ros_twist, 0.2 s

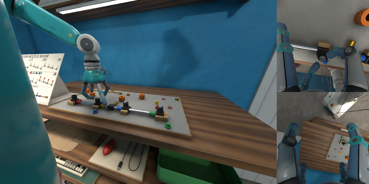R 418 -21 360, 0 0 -100, 0 100 0, 126, tips 0 -73 123, 72 0 123, 0 72 123, -72 0 123. L 269 478 65, 0 0 -100, 100 -6 0, 25, tips 0 19 112, 92 0 113, 0 -19 111, -93 0 112. Base. Head 47 19. Camera 140 68 227, 64 69 -33, 73 -68 0

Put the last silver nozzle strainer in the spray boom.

right_twist: {linear: {x: 0.000, y: 0.000, z: 0.000}, angular: {x: 0.00, y: 0.00, z: 0.00}}
right_gripper: {position: 0.126}
right_thumb: {thumb_x: 0.000, thumb_y: 0.000, thumb_z: 0.000}
right_index: {index_x: 0.000, index_y: 0.000, index_z: 0.000}
right_middle: {middle_x: 0.000, middle_y: 0.000, middle_z: 0.000}
right_ring: {ring_x: 0.000, ring_y: 0.000, ring_z: 0.000}
left_twist: {linear: {x: -0.008, y: 0.014, z: 0.039}, angular: {x: 0.00, y: 0.00, z: 0.13}}
left_gripper: {position: 0.025}
left_thumb: {thumb_x: 0.000, thumb_y: 0.000, thumb_z: 0.000}
left_index: {index_x: 0.007, index_y: 0.000, index_z: -0.008}
left_middle: {middle_x: 0.000, middle_y: 0.000, middle_z: 0.000}
left_ring: {ring_x: -0.006, ring_y: 0.000, ring_z: -0.006}
cmd_vel: {linear: {x: 0.000, y: 0.000}, angular: {z: 0.00}}
head: {pan: 0.00, tilt: 0.00}
